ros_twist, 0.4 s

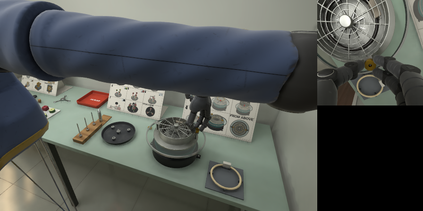R 536 -622 188, -1 0 -100, 86 -51 -1, 17, tips 0 -23 177, 15 16 178, -15 16 178. Base. Camera -155 -699 725, 79 31 -53, 37 -93 0

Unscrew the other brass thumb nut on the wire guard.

twist: {linear: {x: -0.002, y: -0.005, z: -0.002}, angular: {x: 0.01, y: -0.02, z: 1.56}}
gripper: {position: 0.000}
thumb: {thumb_x: 0.000, thumb_y: 0.017, thumb_z: -0.008}
index: {index_x: 0.000, index_y: -0.013, index_z: -0.007}
middle: {middle_x: 0.000, middle_y: -0.016, middle_z: -0.006}
cmd_vel: {linear: {x: 0.000, y: 0.000}, angular: {z: 0.000}}
